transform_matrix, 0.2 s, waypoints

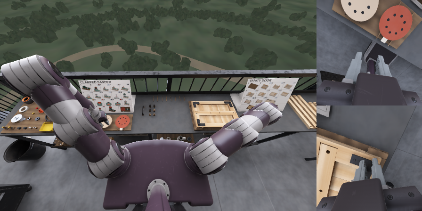R 336 -696 69, 9 -16 -98, -87 -49 0, 15. L 298 357 192, -1 0 -100, 34 -94 0, 34. Base. Camera 11 -3 871, 53 -1 -85, -3 -100 0
right matrix: 0.485 -0.870 0.090 0.336 -0.854 -0.493 -0.163 -0.696 0.186 0.002 -0.983 0.069; gripper: 0.015
left matrix: 0.942 0.337 -0.006 0.298 0.337 -0.942 -0.002 0.357 -0.006 -0.001 -1.000 0.192; gripper: 0.034
base: 0.000 0.000 0.000

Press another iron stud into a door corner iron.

right matrix: 0.484 -0.870 0.091 0.335 -0.855 -0.493 -0.163 -0.695 0.187 0.001 -0.982 0.065; gripper: 0.000
left matrix: 0.942 0.337 -0.007 0.298 0.337 -0.942 -0.002 0.357 -0.007 0.000 -1.000 0.192
